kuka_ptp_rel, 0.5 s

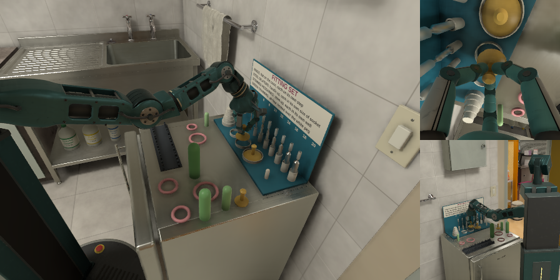R joints -48 61 47 -20 -67 -150, 551 470 92, 9 7 -99, -94 -33 -11, 8, tips 0 -12 152, 10 6 152, -11 6 152. Torso joints 613. Base. Camera 600 -256 588, -19 77 -61, 97 25 2

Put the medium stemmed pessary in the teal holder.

PTP_REL {A1 -0.23, A2 1.69, A3 -6.79, A4 -0.88, A5 4.87, A6 2.10}
GRIP(0.0)
